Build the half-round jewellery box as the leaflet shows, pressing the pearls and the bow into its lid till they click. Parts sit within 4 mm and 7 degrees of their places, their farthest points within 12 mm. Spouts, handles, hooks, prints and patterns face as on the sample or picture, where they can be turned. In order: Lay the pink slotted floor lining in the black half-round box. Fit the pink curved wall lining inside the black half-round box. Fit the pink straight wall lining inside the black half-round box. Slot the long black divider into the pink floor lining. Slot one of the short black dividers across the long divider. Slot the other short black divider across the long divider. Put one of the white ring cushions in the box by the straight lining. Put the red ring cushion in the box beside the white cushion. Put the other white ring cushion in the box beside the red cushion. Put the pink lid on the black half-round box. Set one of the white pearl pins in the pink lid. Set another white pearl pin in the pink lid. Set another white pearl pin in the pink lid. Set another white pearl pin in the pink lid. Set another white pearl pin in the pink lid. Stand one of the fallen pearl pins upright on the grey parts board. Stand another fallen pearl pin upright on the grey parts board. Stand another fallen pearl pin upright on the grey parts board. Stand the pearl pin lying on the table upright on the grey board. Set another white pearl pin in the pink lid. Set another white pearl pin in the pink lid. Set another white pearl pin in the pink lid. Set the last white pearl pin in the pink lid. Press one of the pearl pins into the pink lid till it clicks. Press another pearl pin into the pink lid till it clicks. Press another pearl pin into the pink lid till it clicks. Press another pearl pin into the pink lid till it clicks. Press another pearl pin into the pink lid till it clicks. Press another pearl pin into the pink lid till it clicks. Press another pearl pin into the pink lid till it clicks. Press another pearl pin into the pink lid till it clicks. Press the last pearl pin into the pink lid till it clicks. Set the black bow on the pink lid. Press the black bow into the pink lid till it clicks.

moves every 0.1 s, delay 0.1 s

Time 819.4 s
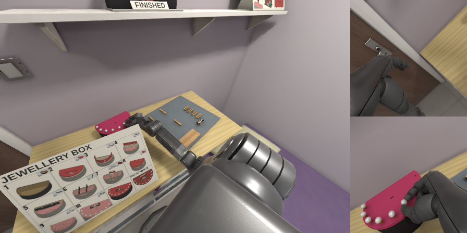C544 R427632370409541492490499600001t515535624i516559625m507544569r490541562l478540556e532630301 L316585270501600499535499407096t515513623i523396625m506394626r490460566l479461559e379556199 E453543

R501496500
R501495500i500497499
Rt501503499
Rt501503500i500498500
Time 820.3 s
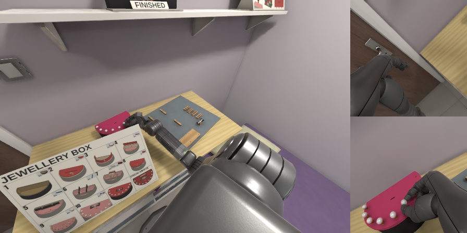C544 R427631370409541492490499600001t515535624i516559626m507544570r490541562l479540556e532630301 L316585270501600499535499407096t515513623i523396625m506394626r490460566l479461559e379556199 E453543

Rm499500501r500500501
Rl500499501
Rt500501500m500500501
Rm500500501
hold
R500498500500499498500t501502500i500499500r500500501
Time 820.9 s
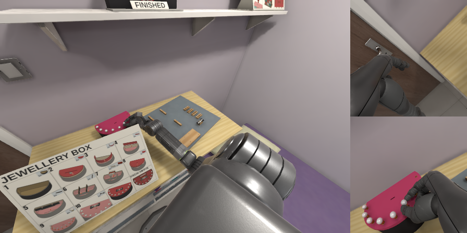C544 R427631370409541492490499600002t515534624i516559625m506544571r491541563l479539557e532630301 L316585270501600499535499407096t515513623i523396625m506394626r490460566l479461559e379556199 E453543

R499497501501496495500
R498496502503493492500
R498496503504491489500
R497495502504490487500l500500501
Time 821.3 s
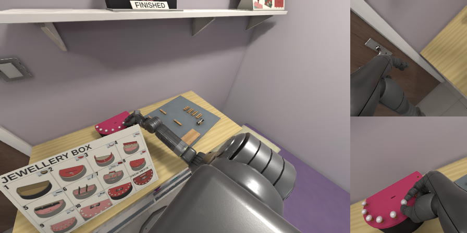C544 R426631371414549487484497599002t515535625i516560626m506544572r491541564l479539557e533628305 L316586270501600499535499407096t515513623i523396625m506394626r490460566l479461559e379556199 E453543

R497495502505489486500
R497495502506489486500
R497495502507489486500
R497495502508489487500m500500501
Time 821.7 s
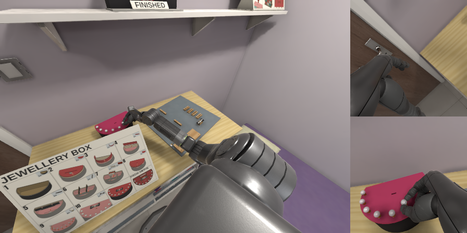C544 R425630371427566479468495595002t515535625i516560626m506544572r491541564l479539558e533622317 L316585270501600499535499407096t515513623i523396625m506394626r490460566l479461559e379556199 E453543

R497495502508489488500
R496496501508490488500
R496496501508489487500
R496497501507489486500
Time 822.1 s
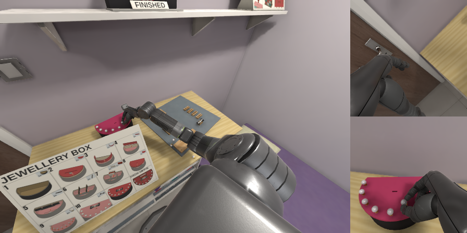C544 R423630372443580478453491588002t515535625i516560626m506544572r491541564l479539558e531616326 L316585270501600499535499407096t515513623i523396625m506394626r490460566l479461559e379556199 E453543

R495497501506489486500
R495499501506489486500t500501499
R495499501506488486500
R496499501507488486500
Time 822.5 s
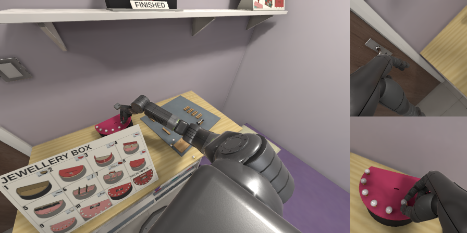C544 R422630372464591479438494578002t515535624i516560626m506544572r491541564l479539558e526609332 L316585270501600499535499407096t515513623i523396625m506394626r490460566l479461559e379556198 E453543

R496499500507489486500
R496500500507489486500
R495500500508489486500
R496500500508489488500
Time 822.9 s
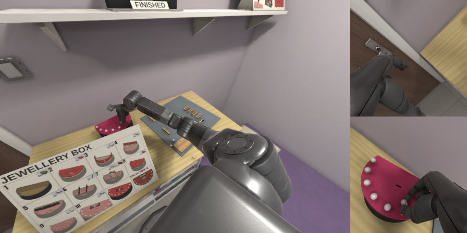C544 R421630373487598484426501567002t515535624i516560626m506544572r491541564l479539558e519602337 L317585270501600499536499407096t515513623i523396625m506394626r490460566l479461559e379556198 E453543

R496500500508491489500
R498501500505494493500
R499502499503497497500
R501503500501499499500
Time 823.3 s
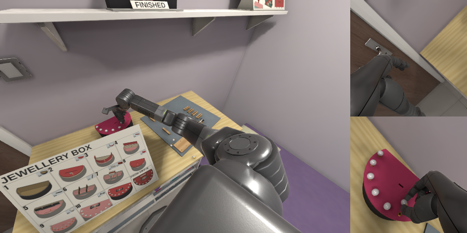C544 R420631373501600492419505559002t515535624i516560626m506544572r491541564l479539558e513597338 L317586270501600499536499407096t515513623i523396625m506394626r490460566l479461559e380556198 E453543

hold
hold
hold
hold
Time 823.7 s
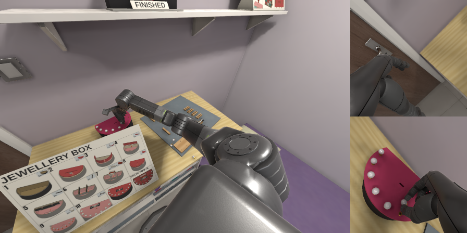C544 R420632373501600493419505558002t515535624i516560626m506544572r491541564l479539558e512597338 L317585270501600499536499407096t515513623i523396625m506394626r490460566l479461559e379556198 E453543

hold
hold
hold
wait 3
Rt500501500
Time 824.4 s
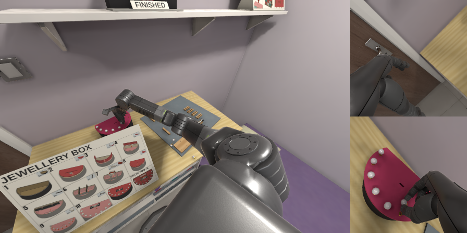C544 R420632373501600493419505558002t515535624i516560626m506544572r491541564l479539558e512598338 L317585270501600499535499407096t515513623i523396625m506394626r490460566l479461559e380556198 E453543

Rt500501500i500499500
Rt500499500i500501500
Rt500498500i500502500
Rt500497500i500503500
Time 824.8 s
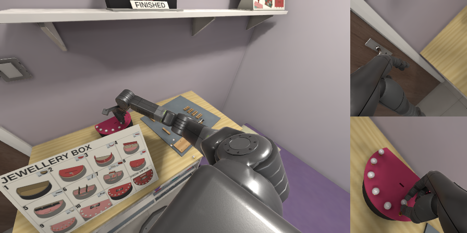C544 R420632373501600493419505558003t515534624i516560626m506544572r491541564l479539558e512598338 L317585270501600499535499407096t515513623i523396625m506394626r490460566l479461559e380556198 E453543

Rt500497500i499504500
Rm500500501r500500501
Rl500500501
Rt500499500i500501500r500500501
Rr500500501
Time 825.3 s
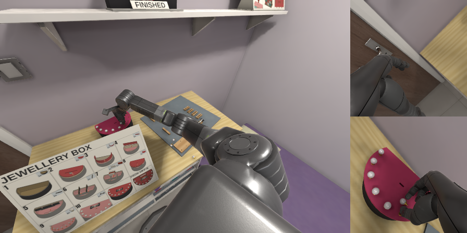C544 R420632373501600493419505558008t515531624i515564626m506544574r491541565l478539559e512598338 L317585270501600499535499407096t515513623i523396625m506394626r490460566l479461559e380556198 E453543

Rm500500501
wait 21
R502496499
R503493499
R507493499
R510495498
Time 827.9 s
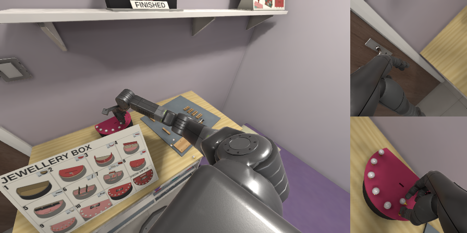C544 R420631373501600493419505558009t515530624i515564626m506544575r491541566l478539559e513597338 L317585270501600499535499407096t515513623i523396625m506394626r490460566l479461559e380556198 E453543

R511497497e510499504
R510498498
R507500499
R504503500
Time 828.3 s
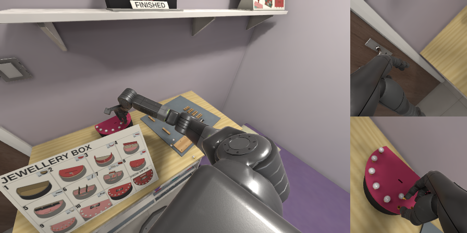C544 R424630372501600493419505558009t515530624i515564626m506544575r491541566l478539559e517597339 L317585270501600499535499407096t515513623i523396625m506394626r490460566l479461559e379556198 E453543

R502504501
R502503502
R501498501502500499500
R498494501504500497500
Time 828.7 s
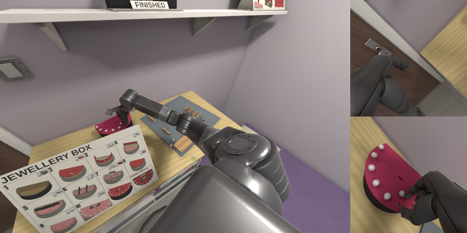C544 R425631373501600493419505558009t515530624i515564626m506544575r491541566l478539559e518598339 L317586270501600499535499407096t515513623i523396625m506394626r490460566l479461559e380556198 E453543

R492495501508501494500
R489499501512502491500
R488501498514502490500
R490501495515502490500
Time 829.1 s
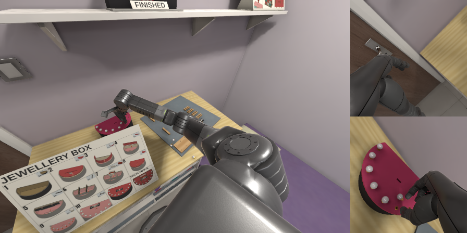C544 R422630374509600503420505560009t515530624i515564626m506544575r491541566l478539559e512596339 L317585270501600499535499407096t515513623i523396625m506394626r490460566l479461559e379556198 E453543

R493501494513502492500
R496501494510502494500
R498501496506501496500
R499500498503500498500
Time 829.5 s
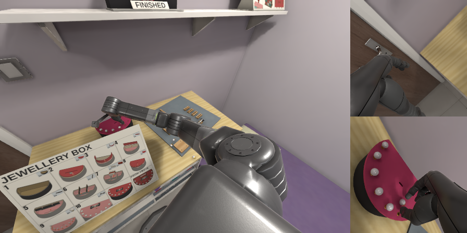C544 R419631373521596520422504563009t515530624i515564626m506544575r491541566l478539559e506595337 L317586270501600499535499407096t515513623i523396625m506394626r490460566l479461559e380556198 E453543

hold
hold
hold
hold
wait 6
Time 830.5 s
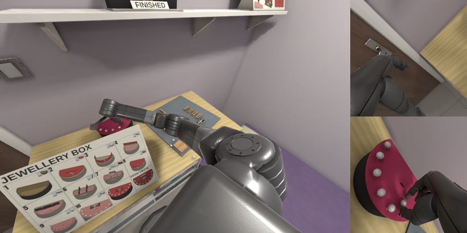C544 R419631372523595523422503563009t515530624i515564626m506544575r491541566l478539559e505595336 L317586270501600499535499407096t515513623i523396625m506394626r490460566l479461559e380556198 E453543

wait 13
R500500499499501499500
R500501498498502497500
R499501498498502497500
R499501498499502498500
hold
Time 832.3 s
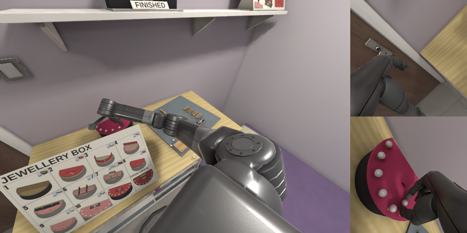C544 R418632372526594521424507565009t515530624i515564626m506544575r491541566l478539559e502594335 L317586270501600499536499407096t515513623i523396625m506394626r490460566l479461559e380556198 E453543

hold
R501501500499500500500
hold
hold
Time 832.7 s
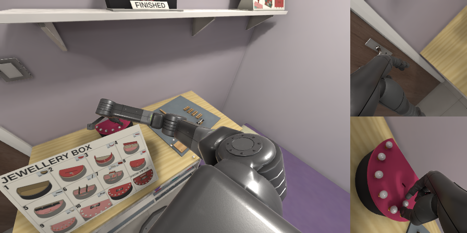C544 R418632372527594520425508565009t515530624i515563625m506544575r491541566l478539559e501594335 L317586270501600499535499407096t515513623i523396625m506394626r490460566l479461559e380556199 E453543

hold
Rt500501500i500498500
hold
Rt500506499i501493498m500499498r499500499l501500499
R502501499t501508498i502491497m500500497r499500497l501500497
Rm500500497
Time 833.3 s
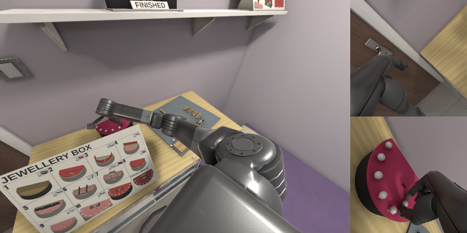C544 R418632372527594520425508565006t515532624i515561625m506544574r490541566l479539559e501594335 L317586270501600499535499407096t515513623i523396625m506394626r490460566l479461559e380556199 E453543

Ri501496499m500500497r500500497
Rt500505499i500495499m500500497r500500497l501501498
Rm500500497l501501498
Rm500500497r500500497l500501498
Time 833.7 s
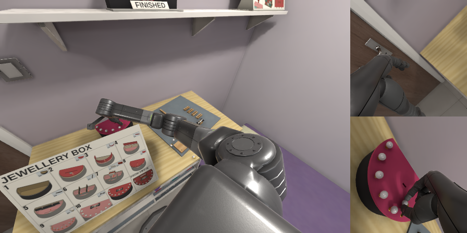C544 R418632371527594519425508565002t515534623i516558624m506544570r490541562l479539556e501594335 L317585270501600499535499407096t515513623i523396625m506394626r490460566l479461559e380556198 E453543

Rt501506498i501494498m500500497l500500498
Rm500500497r500501497l500500498
Rm500500497l500501498
hold
R502497500i501495499m500500497r500501498l500501499
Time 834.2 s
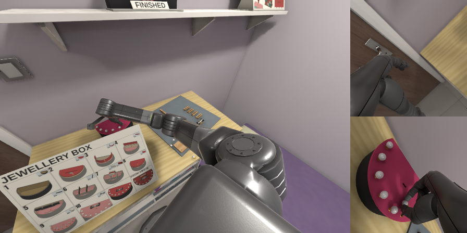C544 R418632371527594519425508565001t515534623i516558624m507544566r490541558l479540552e501594335 L317586270501600499536499407096t515513623i523396625m506394626r490460566l479461559e380556198 E453543

R502495500
R501492501
R501492500
R501493500
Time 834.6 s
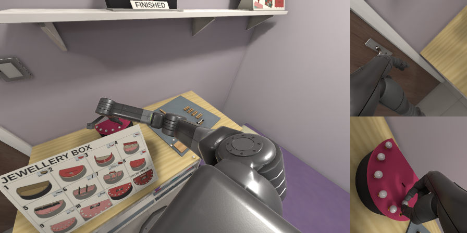C544 R418631371527594519425508565002t515535623i516558625m507544563r490542556l478541551e501594335 L317586270501600499535499407096t515513623i523396625m506394626r490460566l479461559e380556198 E453543

hold
hold
hold
hold
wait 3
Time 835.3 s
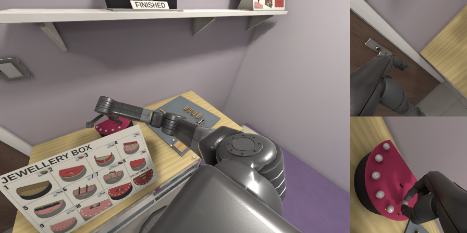C544 R418630371527594519425508565002t515535623i516558625m507544563r490542556l478541551e501593336 L317586270501600499535499407096t515513623i523396625m506394626r490460566l479461559e380556198 E453543

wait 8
R502493500t501506499i500494498m500501500r500501499l500501499
R504488500499500501500
R512487500495498504500
R523491500491497507500
R532494501488495509500t501507498i501493498
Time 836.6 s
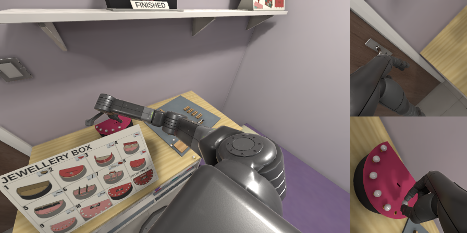C544 R420626371525595517424508564002t515535624i516558625m507545563r490543556l478542551e503593337 L317586270501600499535499407096t515513623i523396625m506394626r490460566l479461559e380556198 E453543

R536495501485495510500
R537497501484494511500
R536497500484494511500
R537498500484494510500
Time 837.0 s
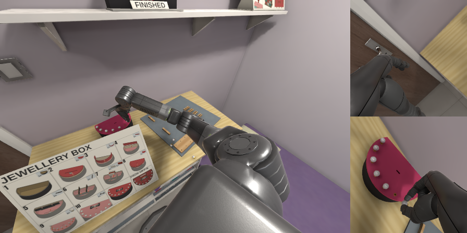C544 R432625371511599500418509557002t515535624i516558625m507545563r490543555l478542550e520597341 L317585270501600499535499407096t515513623i523396625m506394626r490460566l479461559e379556198 E453543

R537498500483495510500
R541500500483495509500
R544501500485495509500
R546503499487495508500t501506498i501494498m500500501r500500501l501499501
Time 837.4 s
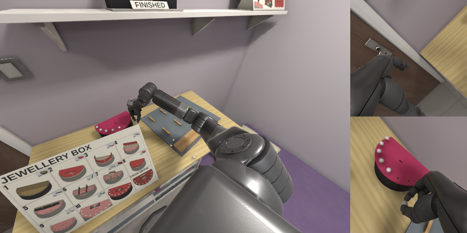C544 R449625370497597475412510547002t516535624i516558625m507545563r490543555l478542550e542599341 L316585270501600499535499407096t515513623i523396625m506394626r490460566l479461559e379556198 E453543

R547504498489496507500e545497494
R547505498491497506500e543495492
R546505498492497505500i501493498
R545505497492497505500t501507498
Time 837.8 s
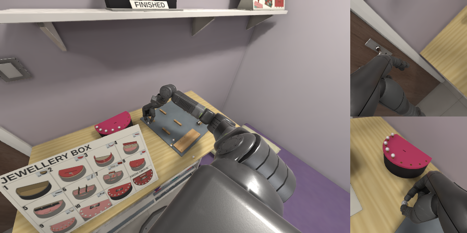C544 R465626369490592462410508542002t516535624i516558625m507545563r490543556l478541551e556598338 L316585270501600499535499407096t515513623i523396625m506394626r490460566l479461559e379556198 E453543

R546506497492497505500
R546506498492497505500m500500499
R546506498492497504500
R545506498493497504500
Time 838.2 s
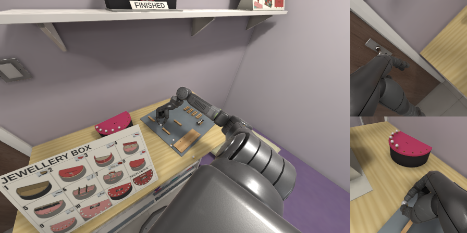C544 R483629369485586452407505538002t516535624i516557625m507545563r490543557l478541551e571597333 L316586270501600499535499407096t515513623i523396625m506394626r490460566l479461559e379556199 E453543

R546506497493497504500t500506499i501495498m500500501
R546506497492497505500t500505499
R545506497492497504500m500500502r500500501l500500501
R545507497492497504500i500496499
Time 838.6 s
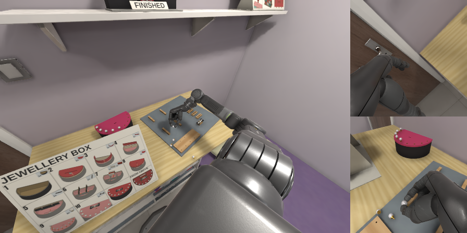C544 R502631368482580443406502534002t515534624i516557625m507545563r490543557l478541551e580595327 L316586270501600499535499407096t515513623i523396625m506394626r490460566l479461559e379556199 E453543

R544508497492497504500i501495499
R540514498493497503500t501507498
R532520498494498502500t501506498
R519523498496498501500t500504499i500496499m500499501
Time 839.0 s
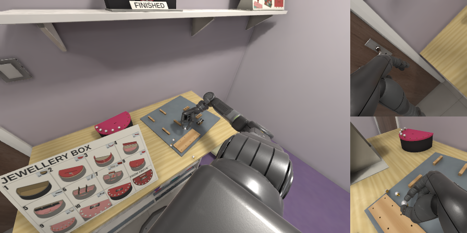C544 R519635367479572434405500530002t515534624i516558625m507545565r490543558l478541552e584595324 L316585270501600499535499407096t515513623i523396625m506394626r490460566l479461559e379556199 E453543

R507522498t500503499i500497499m500499502r500499502l501499501
R501517499t500502500m500499503l501499502
R500511499500500500500i500498499m500500503r500499503l501499503
R500505499t500502500m499500503
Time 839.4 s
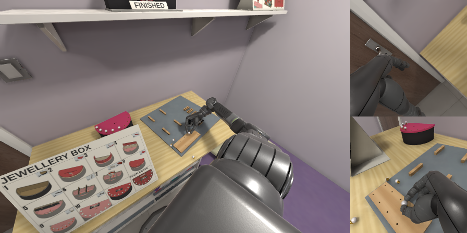C544 R524644366480569431404500528002t515534624i516558625m507544566r490542559l479540553e581598324 L316585270501600499535499407096t515513623i523396625m506394626r490460566l479461559e379556199 E453543

R500502499i500499500r500499502l500499502
Rt500502499m500500502r500499502
Rm500500502l500500502
Rt500501499
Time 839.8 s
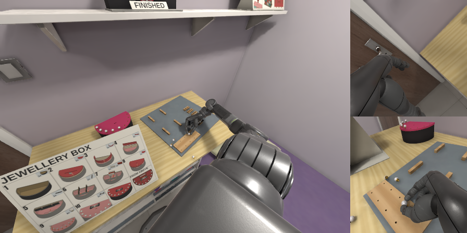C544 R524646366479569431404500529002t515534625i516559625m506544569r491541562l479539556e581599324 L316585270501600499535499407096t515513623i523396625m506394626r490460566l479461559e379556199 E453543

Rt500501500r499500501
Rm500500501
Rr500500501
hold
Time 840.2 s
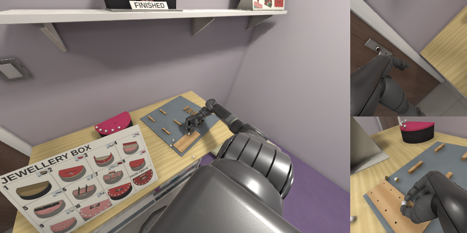C544 R524646366480569431404500529003t515533624i516558625m506544571r490540563l479540557e581599324 L316586270501600499536499407096t515513623i523396625m506394626r490460566l479461559e379556199 E453543

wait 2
R499499499
Ri500499500
hold
Rm500500501
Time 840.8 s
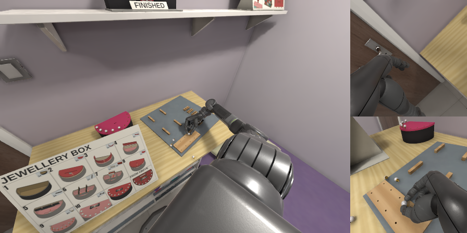C544 R524646366480569431404500529003t515534625i516559626m506544572r490540564l479540557e581599324 L316585270501600499535499407096t515513623i523396625m506394626r490460566l479461559e379556199 E453543

hold
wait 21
R500498501
R500497502
R500498502
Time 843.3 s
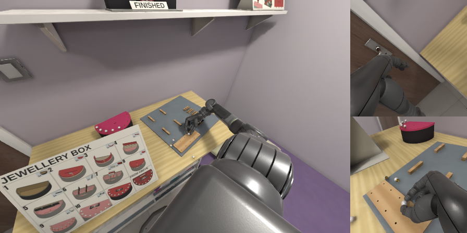C544 R524646367479569431404500529003t515534625i516559626m506544572r490540564l479540557e580599324 L316585270501600499535499407096t515513623i523396625m506394626r490460566l479461559e379556199 E453543

hold
hold
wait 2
R500500499
R500501500
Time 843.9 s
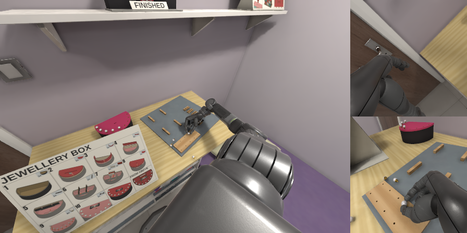C544 R524646367480569431404500529003t515534625i516559626m506544572r490540564l479540557e580599324 L316585270501600499535499407096t515513623i523396625m506394626r490460566l479461559e379556199 E453543

R501501501
R501501501
R501501501
R501500501
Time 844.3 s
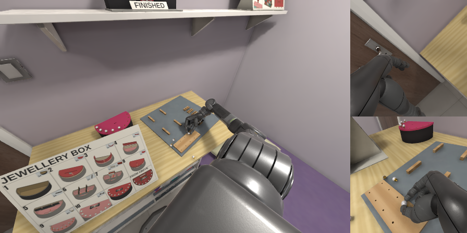C544 R524646368480569431404500529003t515534625i516559626m506544572r490540564l479540557e579599325 L316586270501600499535499407096t515513623i523396625m506394626r490460566l479461559e379556199 E453543

R501500502
R501500502
R501500502t500502499i500498499
R501500501
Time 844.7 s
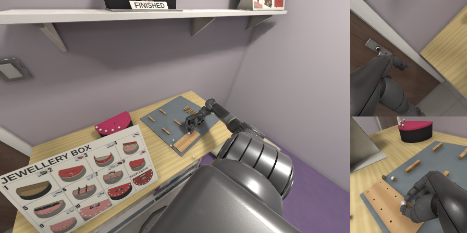C544 R525647369480569431404500529002t515534625i516559626m506544572r490540564l479540557e578599326 L316586270501600499535499407096t515513623i523396625m506394626r490460566l479461559e379556199 E453543

Rt500499500i500502500m500500502r500500502l500500502
Rt500499501
R500499499
Rl500499501
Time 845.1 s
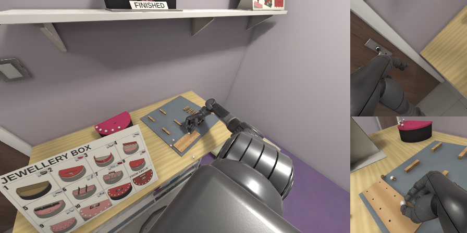C544 R525647369480569431404500529002t515534624i516559625m506544574r490540565l478540559e578599326 L316586270501600499535499407096t515513623i523396625m506394626r490460566l479461559e379556199 E453543

hold
hold
hold
hold
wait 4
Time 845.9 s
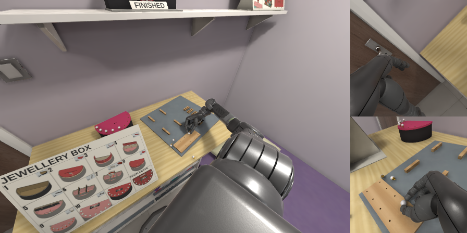C544 R525647369480569431404500529003t515534625i516560625m506544574r490540566l478539560e578599326 L316586270501600499535499407096t515513623i523396625m506394626r490460566l479461559e379556199 E453543

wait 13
Rt500497500i500502500
Rt500496500i499504500
hold
hold
